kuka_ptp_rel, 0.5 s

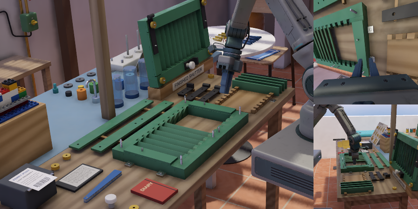R joints 11 38 -16 105 36 60 -59, 510 -108 876, -7 42 -91, 15 -89 -42, 18. Torso joints 498. Base. Camera -575 1304 1608, 66 -64 -40, -72 -69 -6

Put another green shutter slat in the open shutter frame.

PTP_REL {A1 3.70, A2 3.55, A3 -7.23, A4 -8.13, A5 -7.07, A6 -3.25, A7 -3.29}
